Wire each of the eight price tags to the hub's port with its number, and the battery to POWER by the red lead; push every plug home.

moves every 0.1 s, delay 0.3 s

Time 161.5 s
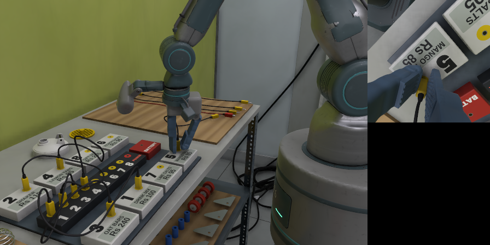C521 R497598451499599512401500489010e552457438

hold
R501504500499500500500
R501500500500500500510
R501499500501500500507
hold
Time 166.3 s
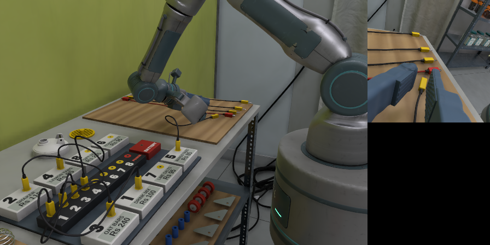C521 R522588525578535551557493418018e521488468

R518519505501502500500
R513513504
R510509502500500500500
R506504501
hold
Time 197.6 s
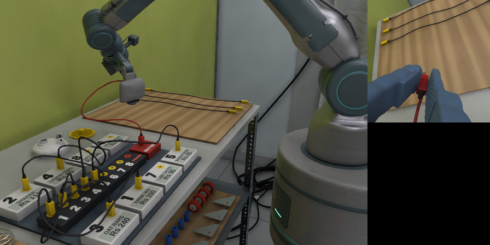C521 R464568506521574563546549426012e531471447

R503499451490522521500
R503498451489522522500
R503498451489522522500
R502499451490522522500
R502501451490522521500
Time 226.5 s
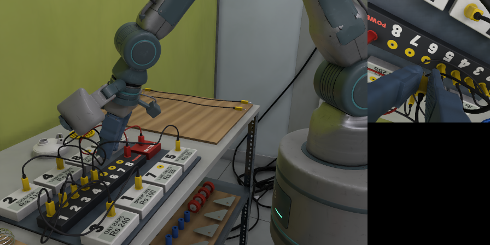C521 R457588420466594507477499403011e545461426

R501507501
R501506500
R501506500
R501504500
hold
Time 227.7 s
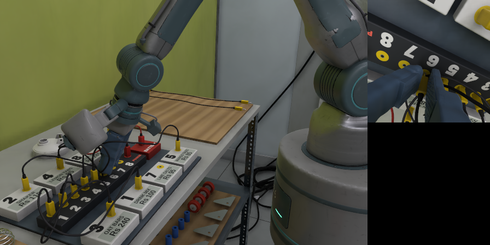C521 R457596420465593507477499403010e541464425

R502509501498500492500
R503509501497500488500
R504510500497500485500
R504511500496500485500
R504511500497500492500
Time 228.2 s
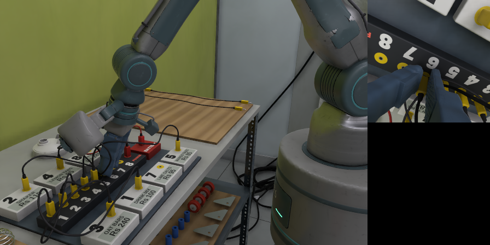C521 R457597420473596505477499403010e538465426

R503512500499500500500
hold
hold
hold
R502509500
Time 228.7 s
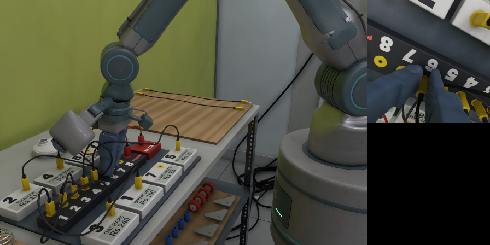C521 R458597420481598503477499403010e536467426

R502507500
R502503500
R502498500
R502492500
R502483500
R501470500
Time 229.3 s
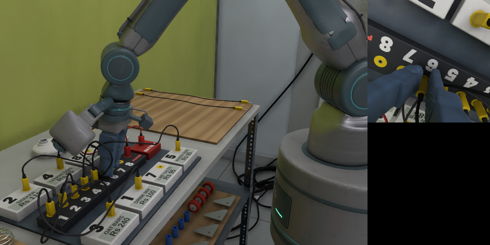C521 R458597420482598503477499403010e536467427

R501462500
R502476500
hold
hold
R501499501
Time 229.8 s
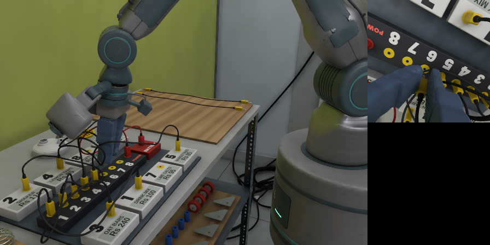C521 R458586420483598503477499403010e542462428

hold
hold
hold
R501499501
hold
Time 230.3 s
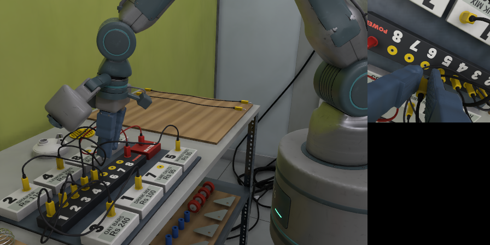C521 R458586421483599503477499403010e542462428

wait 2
R502502501501492501500
R503506501501485502500
R504509502501483503500
R504509502501484503500
R503511501501490502500
R502512501
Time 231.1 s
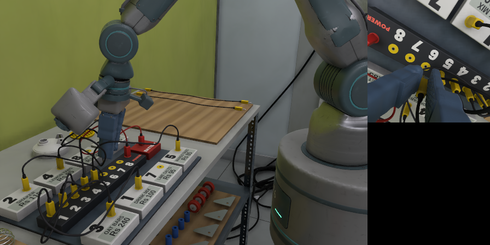C521 R458588421481598501491500400010e542462428

R501510500
R500506500500500500500
R494502501
R488500501
R484499501
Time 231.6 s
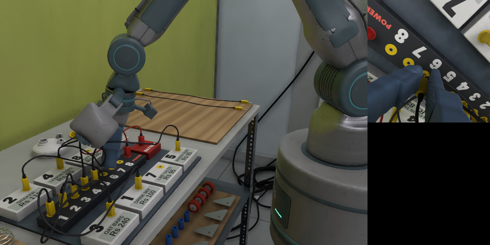C521 R459594421479598500503501400010e540464428

R483499501
R483498502
R485497501
R493490500
R502482500
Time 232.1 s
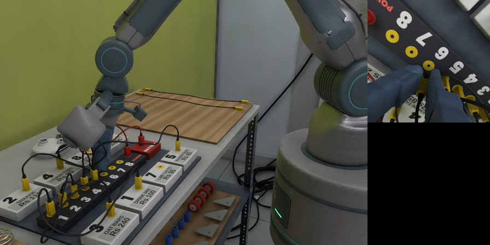C521 R451594421479598500503501400010e535468428

R511479500
R518483499
R521491499
R519496499
R512499500
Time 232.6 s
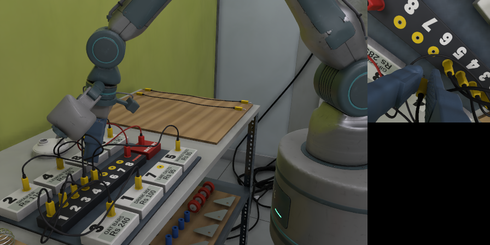C521 R451588422479598500503501400010e540464429

hold
hold
hold
hold
hold
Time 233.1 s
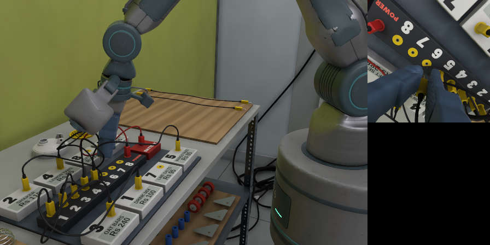C521 R457586421479598500503501400010e543462429

R505503501500492500500
R508507502500485500500
R507509504500482500500
R504508504500481500500
R502509503500481500500
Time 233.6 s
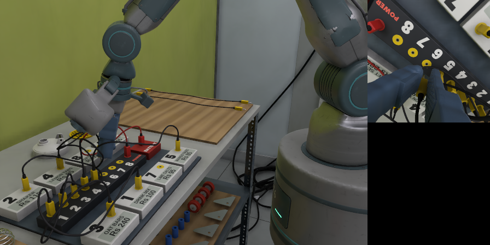C521 R458588421479598498511501401010e543462429

R502508503500482500500
R501507502500483500500
R500506501500484500500
R494503498501486500500
R488500496501489500500
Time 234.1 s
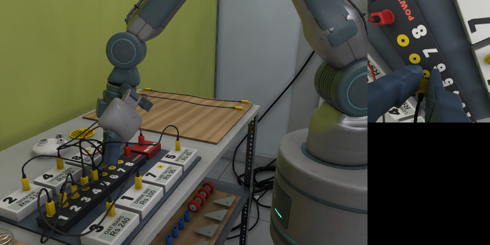C521 R460593423481598491546500411010e540464432

R485499497500491500500
R486499499500491500500
R485499499500491501500
R485500497500491501500
R484501492500493500500
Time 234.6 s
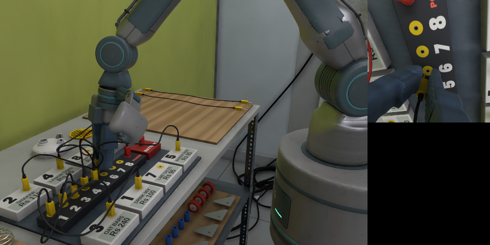C521 R454594422484598488563501422010e535468432

R484501487500495500500
R485500483500497501500
R487497483499499501500
R494489493499504501500
R503482505499508500500
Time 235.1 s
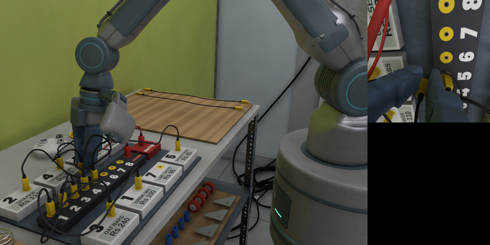C521 R445595417486598486573501431010e529473430

R513478514500513500500
R520480517500516500500
R526488515500517500500
R528495511500516500500
R524500505500514500500
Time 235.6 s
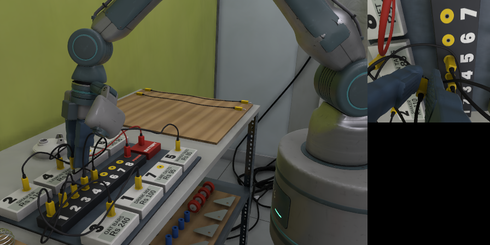C521 R446588418483598488562501421010e535467431

R518501501500510499500
R510501500500505499500
R504499500
hold
hold
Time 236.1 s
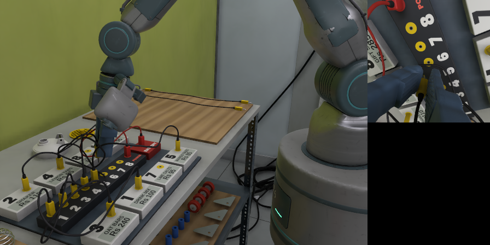C521 R458587422481598492541500409010e542462431

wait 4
R499501498501493500500
R498503496501486501500
R498506496500482501500
R499508497500482500500
R499509499500482500500
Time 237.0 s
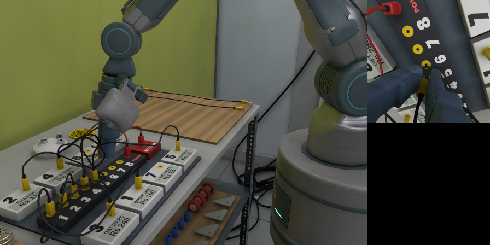C521 R457588421482598491547501412010e541463431

R500509500500482500500
R501508501500482500500
R503507501500484500500
R507503497500489500500
R512500493500494500500
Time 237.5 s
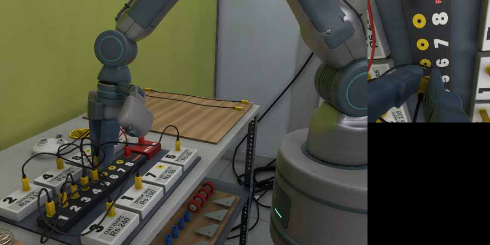C521 R457593420486598486574501432010e536466432

R515499488500497500500
R516499486
R516499484
R517499483
R517500483
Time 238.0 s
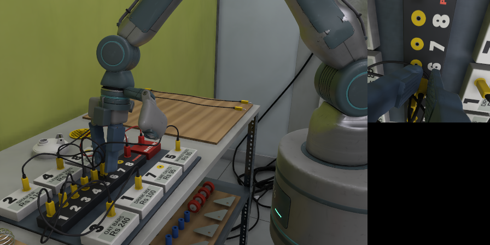C521 R461594417488598484583501444010e538465431

R515500484
R508494491500503500500
R500485499500507500500
R492480509499512500500
R486480517499515500500
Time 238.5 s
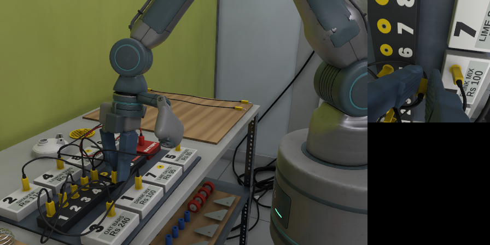C521 R469595408488598484583501444010e542462427

R483486522500517500500
R482493525501518500500
R485498524501517501500
R488500520500514501500
R494500511500508501500
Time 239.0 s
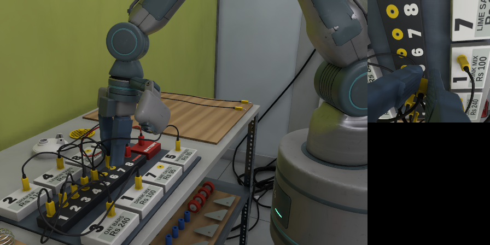C521 R462587415485598487566500425010e544462430

R498500504
hold
R501498500500500500500
R501498500
R501500500
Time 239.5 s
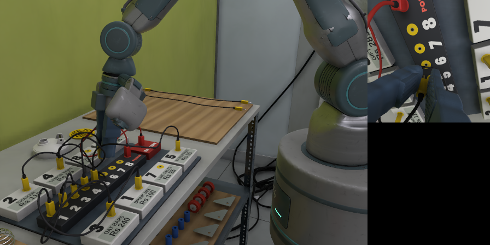C521 R458587422482598490552501415010e542462432

R502510501
R503518502
R503517501
R502511501
R501507500
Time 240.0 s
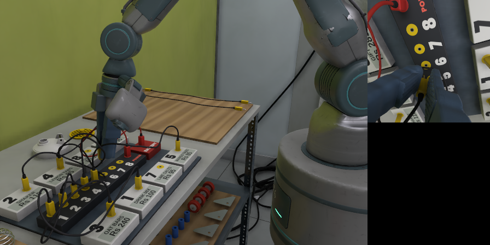C521 R458590422482598490552501415010e540464432

R501506500
R501503500
hold
hold
R501504500
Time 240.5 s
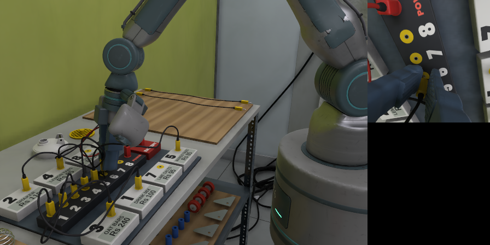C521 R459595422482598490552501415010e538465432

R501506500
hold
R501501500500500500510
R501500500500500500508
hold
